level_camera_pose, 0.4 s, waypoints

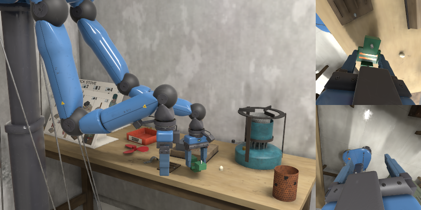R 24 457 1067, 0 100 0, -4 0 -100, 94. L 166 605 1447, 1 100 0, 91 -1 41, 64. Base. Camera 666, 0 24 97, 100 0 0
R506614517500600500496500400094 L541651612501600500591499541064 B500500500

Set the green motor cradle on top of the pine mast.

L550637626505600500600495497055
